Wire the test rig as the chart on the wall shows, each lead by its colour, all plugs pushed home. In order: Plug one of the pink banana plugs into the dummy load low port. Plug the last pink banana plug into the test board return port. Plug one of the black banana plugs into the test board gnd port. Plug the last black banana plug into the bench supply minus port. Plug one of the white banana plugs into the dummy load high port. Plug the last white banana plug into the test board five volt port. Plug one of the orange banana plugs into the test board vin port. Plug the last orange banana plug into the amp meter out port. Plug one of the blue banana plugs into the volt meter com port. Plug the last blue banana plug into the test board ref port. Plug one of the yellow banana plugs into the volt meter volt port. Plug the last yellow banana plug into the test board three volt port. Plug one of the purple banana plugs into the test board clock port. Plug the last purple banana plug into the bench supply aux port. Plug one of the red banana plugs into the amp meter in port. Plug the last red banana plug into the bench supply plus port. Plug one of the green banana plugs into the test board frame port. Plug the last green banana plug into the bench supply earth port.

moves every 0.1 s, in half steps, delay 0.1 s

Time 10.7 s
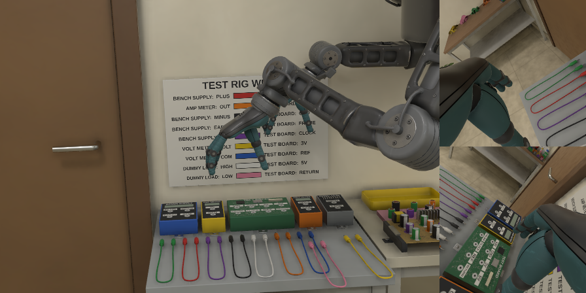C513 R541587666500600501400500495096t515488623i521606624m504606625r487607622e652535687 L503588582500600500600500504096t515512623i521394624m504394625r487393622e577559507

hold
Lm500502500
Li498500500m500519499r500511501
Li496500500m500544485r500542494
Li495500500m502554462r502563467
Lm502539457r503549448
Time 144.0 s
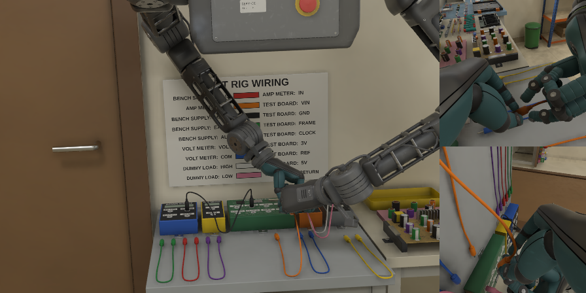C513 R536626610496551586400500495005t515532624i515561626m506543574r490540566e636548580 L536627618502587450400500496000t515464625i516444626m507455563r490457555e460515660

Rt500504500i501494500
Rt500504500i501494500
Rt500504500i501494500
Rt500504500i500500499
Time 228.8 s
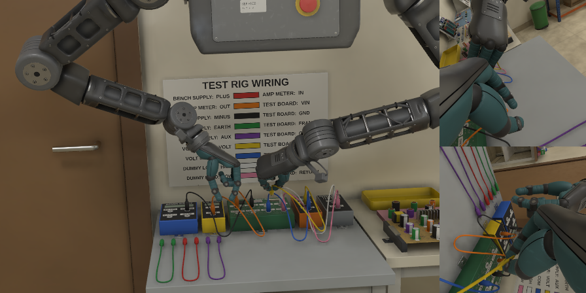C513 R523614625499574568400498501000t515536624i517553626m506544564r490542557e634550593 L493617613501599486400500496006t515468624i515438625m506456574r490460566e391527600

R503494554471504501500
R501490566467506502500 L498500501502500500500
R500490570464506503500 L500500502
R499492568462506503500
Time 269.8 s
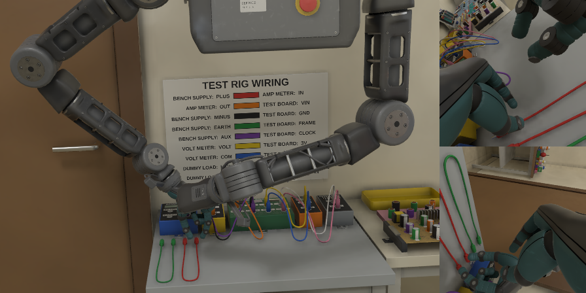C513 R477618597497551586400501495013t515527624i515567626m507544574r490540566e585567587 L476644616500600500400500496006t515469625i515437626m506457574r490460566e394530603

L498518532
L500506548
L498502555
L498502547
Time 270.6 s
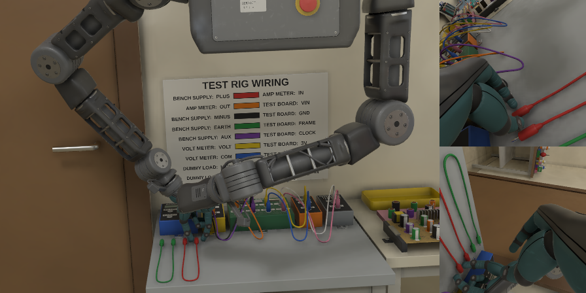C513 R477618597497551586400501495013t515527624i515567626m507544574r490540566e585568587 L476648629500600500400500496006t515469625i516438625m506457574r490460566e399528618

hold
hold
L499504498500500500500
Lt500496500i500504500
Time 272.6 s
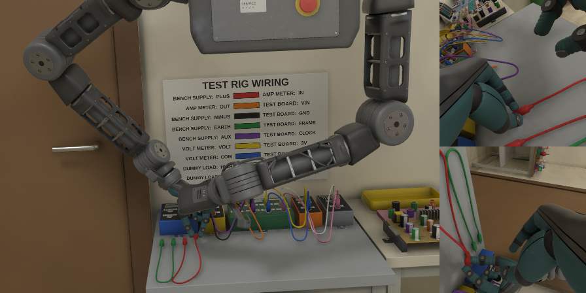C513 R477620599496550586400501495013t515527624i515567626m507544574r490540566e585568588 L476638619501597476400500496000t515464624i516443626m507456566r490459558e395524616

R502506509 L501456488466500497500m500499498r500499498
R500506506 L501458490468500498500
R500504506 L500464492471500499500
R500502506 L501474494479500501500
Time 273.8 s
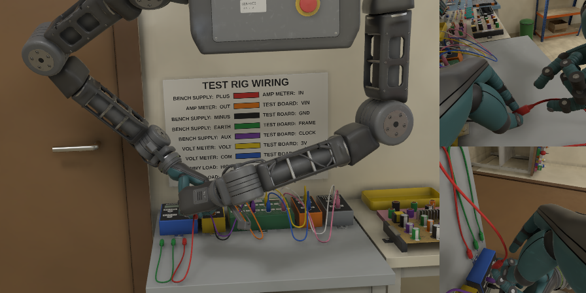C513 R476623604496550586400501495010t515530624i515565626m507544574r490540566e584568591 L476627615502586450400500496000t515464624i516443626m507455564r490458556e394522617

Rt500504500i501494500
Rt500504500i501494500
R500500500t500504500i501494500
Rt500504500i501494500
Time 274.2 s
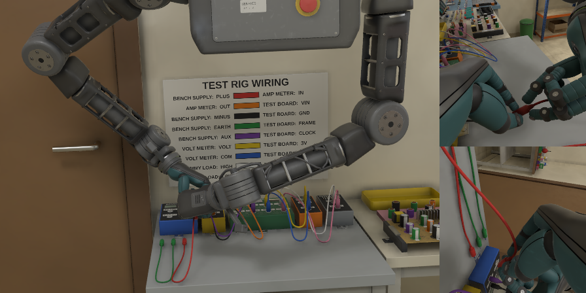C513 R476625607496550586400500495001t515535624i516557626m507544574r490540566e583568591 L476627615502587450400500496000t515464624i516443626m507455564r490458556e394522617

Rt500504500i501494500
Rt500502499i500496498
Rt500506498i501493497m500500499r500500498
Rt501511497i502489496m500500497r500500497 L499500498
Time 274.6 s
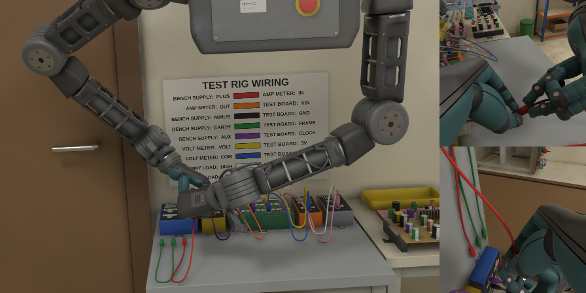C513 R475625607496550586400500495000t515535625i516553626m507544574r490540566e583568591 L476627616502587450400500496000t515464624i516443626m507455564r490458556e394522617

Rr500500497
Rt501513497i501490497m500500497r500500497
Rt501514497m500500497r500500497
Rm500500497r500500497 Lt500492498i501510497m500500499r500499500
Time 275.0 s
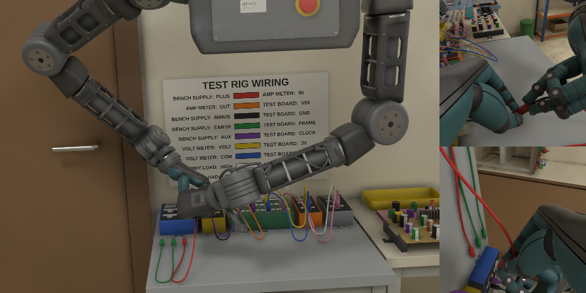C513 R475625606496550586400500495000t515536625i517552626m507544570r490540562e583568591 L476627615502587450400500496000t515464624i516443626m507455564r490458556e394522617

Lt500497499i500503499r500499500
Rt501512496m500500497r500501497 Lt501501500i500499500m500500501r500501500
Lt501503500i500497500m500500501r500501500
Rm500500497 Lt501505500i500495500
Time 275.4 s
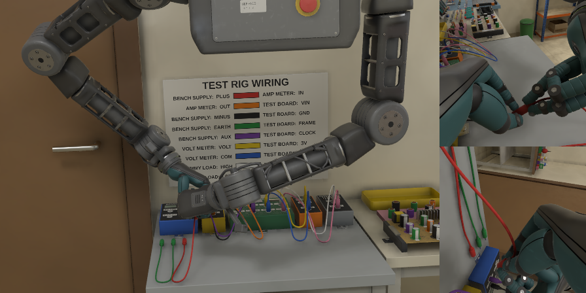C513 R475625607496550586400500495000t515537625i516553626m507544567r490541558e583568591 L476627615502587450400500496002t515465624i516441626m507455564r490458556e394522617

Rm500501498r500501499 Lt500504500
Lt500501500i499497500r500500501
Lm500502503r500501505
Li500500499m500501503r500502507
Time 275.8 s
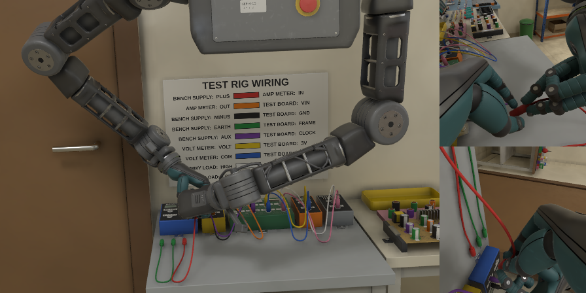C513 R476625607496550586400500495000t515537625i516553626m507545564r490542557e583568591 L476627615502587450400500496007t516469624i515437626m507456565r490458557e394522617

L500498502m500502505r500502506
R499498496 Lm499500507r500501505
R501488482492500500500 L500496502502500500500
R502476468484500500500 L500492502504500499500
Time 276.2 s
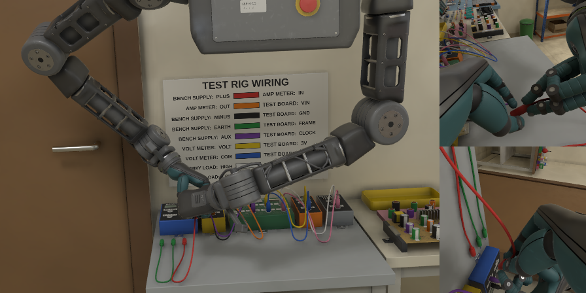C513 R475625606496551586400500495000t515537625i516553626m507545564r490542557e584568591 L476627615502587450400500496006t516468624i516437625m506457572r490460564e394522617

R507474465482502499500 L494472507513500499500i500501500m500499502r500500501
R509478471485502500500 L483456516523500500500
R516480479485500500500 L467464531531500502500t499500500e467450475
R520480485485500500500 L458490541534500503500
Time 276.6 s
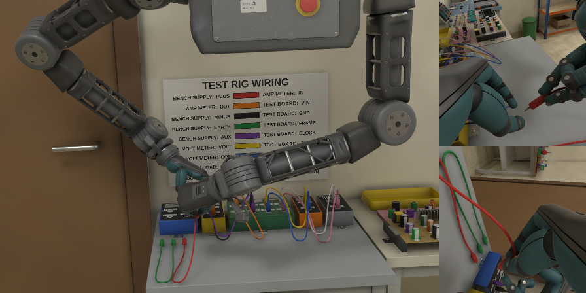C513 R477620600497561580400500496000t515537625i516553626m507545564r490542557e588568588 L474621618502592461400501496006t516468624i516438625m506456574r490460566e389515612

R528480489486500498500e531496506 L465524539534500503500
R529480493485500500500 L475552526532500502500
R530484497485500500500 L488566515533500500500
R529488501488502499500 L496564509531500500500
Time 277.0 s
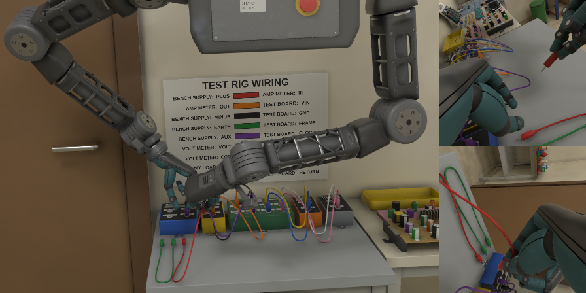C513 R483616597496569572400499496000t515537625i516553626m507545564r490542557e596567589 L467628626501599484400500496006t515468624i516438625m506456574r490460566e388515610

R522488502490500499500 L499550504522502502500
R514492502494500500500 L499536504516500502500
R508496502496500499500 L499518504510500501500
hold
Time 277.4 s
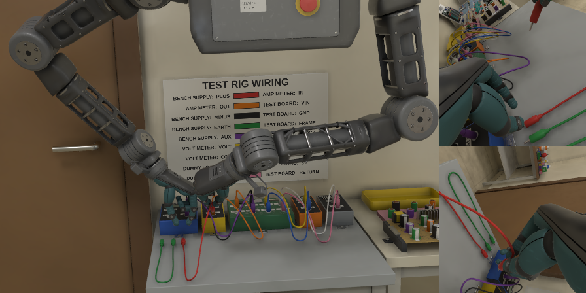C513 R487614597497574568400500496000t515537625i516553626m507545564r490542557e600566590 L467637628500600500400500496006t515468624i516438625m506456574r490460566e390519610

hold
L500500502
hold
R500500500
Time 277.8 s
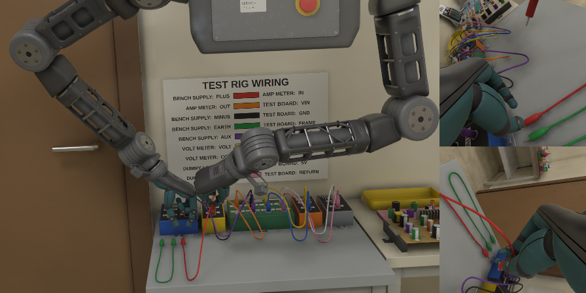C513 R487614597497574567400500496000t515537625i516553626m507545564r490542557e599566590 L467638628500600500400500496006t515468624i516438625m506456574r490460566e390519610

L502504500
L504524499
L509542498500498502500
L507546496
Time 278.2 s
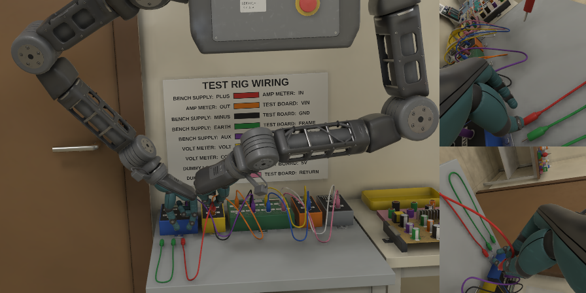C513 R487614597497574567400500496000t515537625i516553626m507545564r490542557e599566590 L468642628500600500400500496006t515468624i516438625m506456574r490460566e392523611

L502538499500500500500
L498528500
L498516500
L500508500
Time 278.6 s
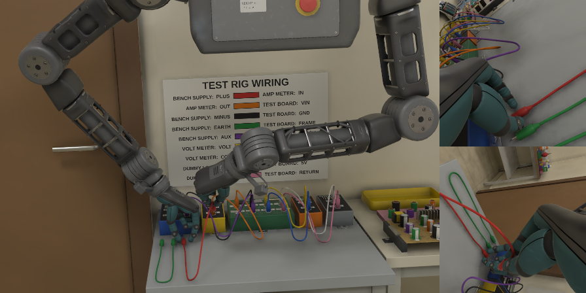C513 R487614597497574567400500496000t515537625i516553626m507545564r490542557e599566590 L468648627500600500400500496006t515469624i516438625m506456574r490460566e394528610

hold
Li499499500
hold
Lt500501500
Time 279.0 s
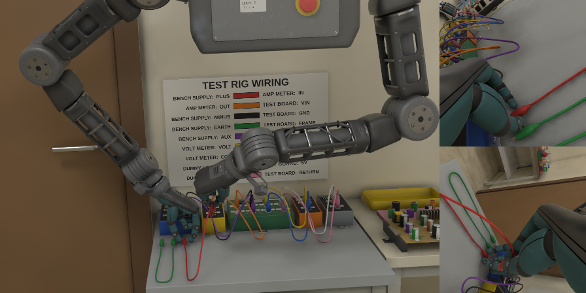C513 R487614597497574567400500496000t515537625i516553626m507545564r490542557e599566590 L468648627500600500400500496006t515468624i515438625m506456574r490460566e394528610

hold
Lt500496500i500503501
hold
Lt500495500i501505500
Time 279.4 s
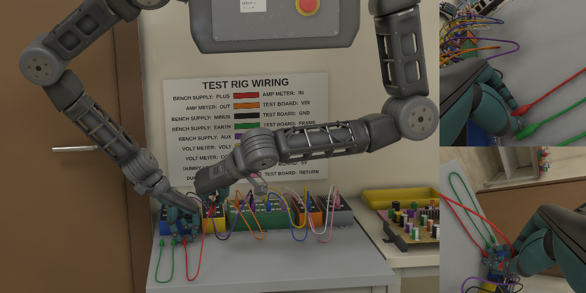C513 R487614597497574567400500496000t515537625i516553626m507545564r490542557e599566590 L468648628500600500400500496002t515466624i516440626m506456574r490460566e394528609

Lt500495500i501506500
Lt500498499i500504499
Lt500494498i501508497m500500498r500499499
L496504499t501490496i502511495m500500497r500500497
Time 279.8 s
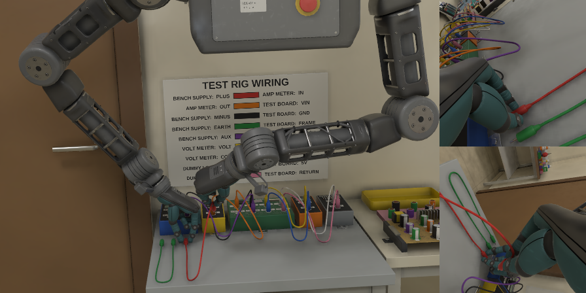C513 R487614597497574567400500496000t515537625i516553626m507545564r490542557e600566590 L468648628500600500400500496001t515465624i516442626m506456574r490460565e394528609

L497490497m500500497
L497472495498500501500t501489497i502510497m500500497r500500497e489472518
R500500500 L499446496494500500500m500500497r500500497e482456520
L501430496488500499500m500500497r500500497e477450509
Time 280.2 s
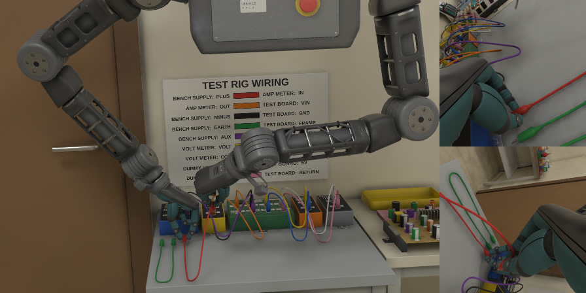C513 R487614597497574567400500496000t515537625i516553626m507545564r490542557e600566590 L468642627500600498400500496000t515464624i517443626m506456570r490460561e392523612

R499500504 L500430494480500499500e480456499
R499500510496500501500 L501438496473500499500m500500497r500499497
R501498529490500499500 L502452499478500498500
R500496549484500498500 L500462498482500497500m500500497r500499498
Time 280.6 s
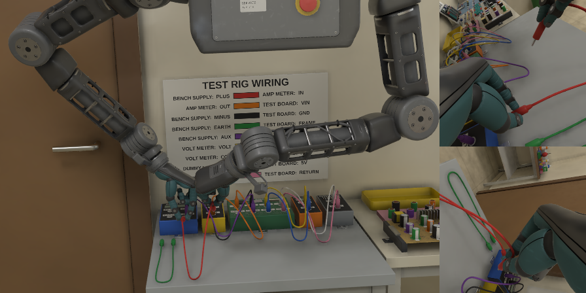C513 R487614600497576565400500496000t515537625i516553626m507545564r490542557e600566591 L468629625501599483400500496000t515464624i517443626m506456567r490459558e389515612

R499494576476500498500 L494460492480500499500
R497490598469500500500e507492576 L488452489475500500500t502490497m500500497r500499499
R498488613465500499500e505486594 L480454482473500499500
R497488615463500499500e499478599 L468466473471500499500
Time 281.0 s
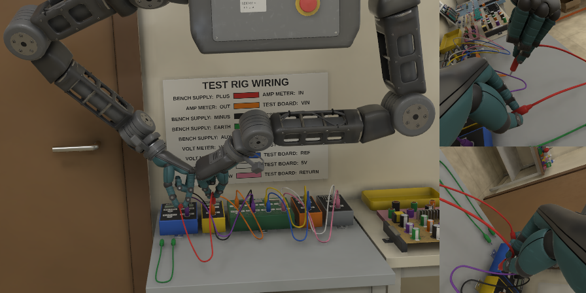C513 R487613621498589545400500496000t514537625i516553626m507545564r490542557e601564606 L465619621501594465400500496000t515464624i517443626m506456563r490458557e386511609

R495490608463500499500 L461480465471500499500m500499499r499499499
R496492602465500499500 L463492468476500498500
R497492592467500500500 L471500476482500497500
R498494586469500500500 L483502485490500499500
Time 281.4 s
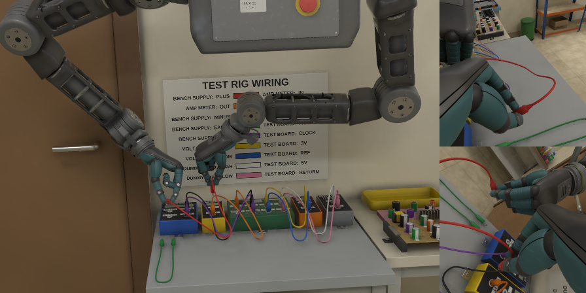C513 R486612639499597525400500496000t514537625i516553626m507545564r490542557e600558624 L458617615502588452400500496000t515464624i517443626m506455562r489457556e385509606

R498500595468500498500 L493502494496500501500
R498510605466500497500
R497532590473502499500
R497554559483502502500
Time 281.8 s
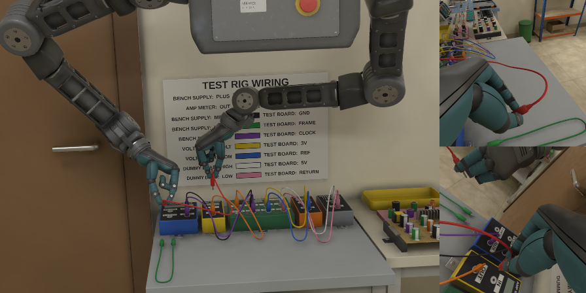C513 R485615659500600504400500496000t514537625i516553626m507545564r490542557e595551637 L457617615502587450400500496000t516464624i517443626m506455562r489457556e385509606

R499558527491500502500
R499544512
R499524504500500500500
hold
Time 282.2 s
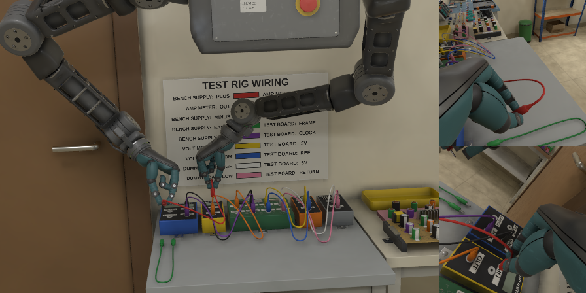C513 R485624662500600500400500496000t514537625i516553626m507545564r490542557e591552637 L457617614502587450400500496000t516464624i517443626m506455562r489457556e385509606

hold
hold
R502500499
hold
hold
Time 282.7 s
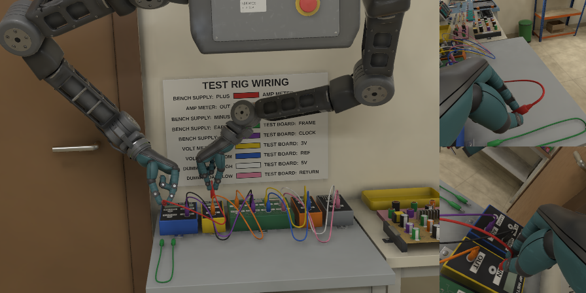C513 R485624662500600500400500496000t514537625i516553626m507545564r490542557e591552637 L457617614502587450400500496000t516464624i517443626m506455562r489457556e385509606

hold
R501508496495500503500
R502518492491500504500
R501520496491500504500
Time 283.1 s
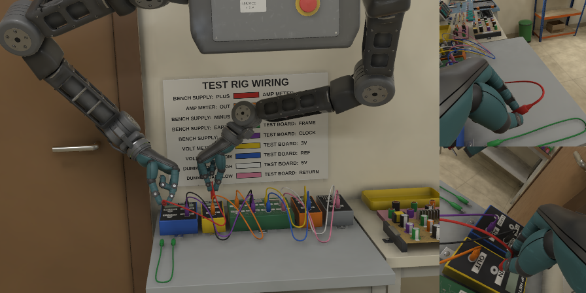C513 R486626661498600497400498496000t514537625i516553626m507545564r490542557e591552636 L457617614502587450400500496000t516464624i517443626m506455562r489457556e385509606

R496516501
R493512502
R493512502
hold
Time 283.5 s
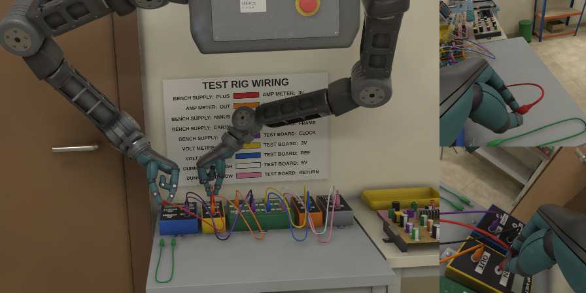C513 R484629661497600495400497496000t514537625i516553626m507545564r490542557e588553636 L457617614502587450400500496000t516464624i517443626m506455562r489457556e385509606

hold
hold
R502502499
R504512499
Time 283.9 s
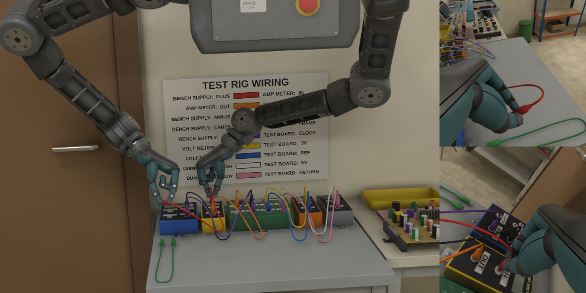C513 R484629662497600495400497496000t514537625i516553626m507545564r490542557e588553636 L457617614502587450400500496000t516464624i517443626m506455562r489457556e385509606

R509522498 Lt503490497
R509526498
R509526498
R509530496500500498500
